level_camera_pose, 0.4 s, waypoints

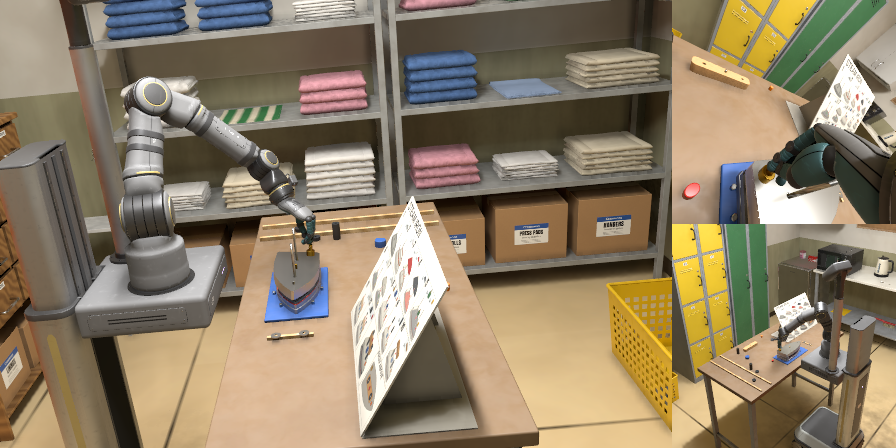R -128 629 1523, 5 100 1, 71 -3 -71, 0, tips 14 43 101, 21 38 104, 4 32 101. Base. Camera 728, -3 36 93, 100 9 0
R468657631505600501571497429000t500500500i500500500m500500500 B500500500

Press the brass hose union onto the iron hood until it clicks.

R468659630505600501570497429000t502516491i495491496m499496497 B501500500
